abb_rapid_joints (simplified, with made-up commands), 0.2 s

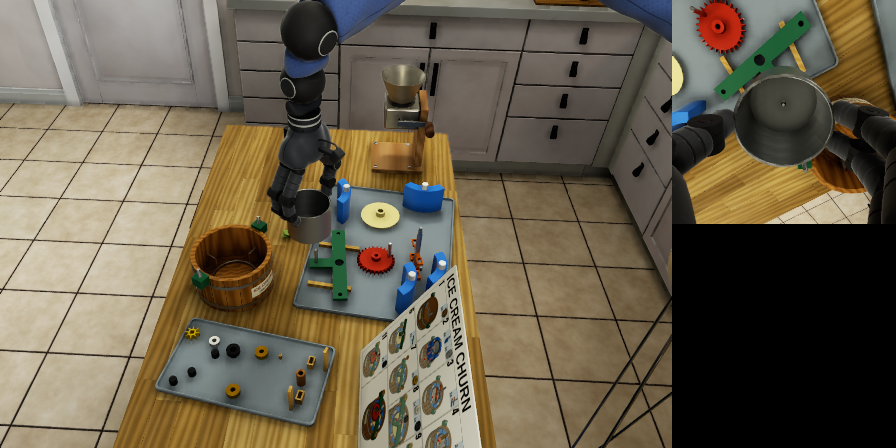R joints 107 36 -116 97 -73 12 89, 806 -234 201, -2 0 -100, 50 87 0, 82, tips 0 -54 176, 15 51 178, -15 50 178. Torso joints 871. Base. Camera 581 627 947, 14 -73 -67, -98 -20 1
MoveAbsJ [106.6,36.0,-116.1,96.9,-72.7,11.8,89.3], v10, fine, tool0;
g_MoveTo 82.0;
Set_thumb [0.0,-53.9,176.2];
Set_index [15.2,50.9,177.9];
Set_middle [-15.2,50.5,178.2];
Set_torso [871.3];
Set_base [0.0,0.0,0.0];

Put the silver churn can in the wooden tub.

MoveAbsJ [105.5,29.9,-115.9,87.5,-72.6,14.1,86.5], v400, fine, tool0;
g_MoveTo 67.2;
Set_thumb [0.0,-32.6,173.4];
Set_index [15.2,33.1,175.9];
Set_middle [-15.2,32.7,176.2];
